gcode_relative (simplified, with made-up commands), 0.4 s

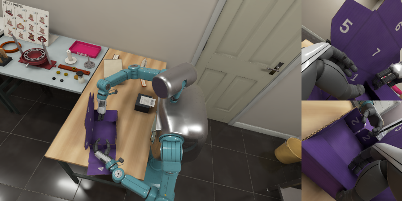R 510 -66 71, 19 -6 -98, -14 99 -9, 53, tips 15 11 124, 21 80 125, 4 79 125. L 449 124 84, 15 -99 -6, -98 -14 -14, 31, tips 15 -24 124, 21 -69 125, 4 -70 126. Base. Camera 283 551 1070, -8 -63 -77, -98 -8 16

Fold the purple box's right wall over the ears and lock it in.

T1 G91 G1 X0.2 Y-1.1 Z0.0 A-15.8 B-3.7 C-2.8 S52.1
T1 M100 (thumb) -0.1 -1.4 0.5
T1 M100 (index) 0.1 2.8 0.2
T2 G91 G1 X0.0 Y0.0 Z0.0 A0.0 B0.0 C0.0 S33.9
T2 M100 (middle) 0.0 0.0 -1.0
